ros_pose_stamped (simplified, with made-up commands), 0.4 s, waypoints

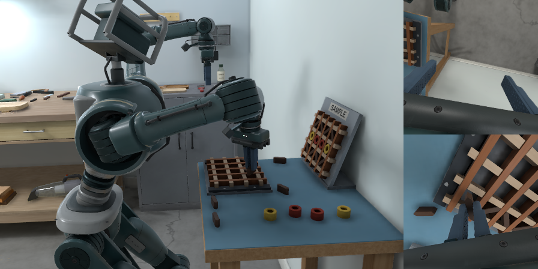R 417 -4 67, 5 4 -100, -71 70 0, 11. L 307 394 280, 0 0 -100, 0 100 0, 110. Base. Camera 235 -1035 491, 3 96 -29, 100 -4 -3
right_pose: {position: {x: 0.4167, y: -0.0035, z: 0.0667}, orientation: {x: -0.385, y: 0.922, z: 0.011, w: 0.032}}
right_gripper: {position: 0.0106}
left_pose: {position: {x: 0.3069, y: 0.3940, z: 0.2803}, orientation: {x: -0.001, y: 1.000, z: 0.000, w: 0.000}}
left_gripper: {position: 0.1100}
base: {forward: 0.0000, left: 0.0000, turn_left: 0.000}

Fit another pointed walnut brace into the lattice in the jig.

right_pose: {position: {x: 0.4170, y: -0.0044, z: 0.0620}, orientation: {x: -0.386, y: 0.922, z: 0.012, w: 0.033}}
right_gripper: {position: 0.0002}
left_pose: {position: {x: 0.3067, y: 0.3936, z: 0.2804}, orientation: {x: -0.001, y: 1.000, z: 0.000, w: 0.000}}
base: {forward: -0.0004, left: 0.0002, turn_left: -0.001}
